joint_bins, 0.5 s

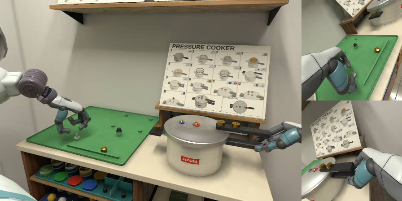R joints 98 61 -54 81 126 -58 9, 828 -326 109, -20 80 -57, 97 25 0, 11, tips 23 36 153, 23 80 154, 9 55 78. L joints 126 86 -89 132 71 -60 35, 603 341 51, 0 0 -100, -96 28 0, 18, tips 24 -31 133, 25 -85 135, 8 -54 93. Torso joints 292. Base. Camera 137 -352 455, 79 52 -32, 56 -83 1

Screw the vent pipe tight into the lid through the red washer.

128 128 128 128 128 128 128 0 128 128 128 128 128 128 128 128 128 127 131 128 128 128 130 125 39 128 128 128 128 128 128 128 128 128 128 128 128 128
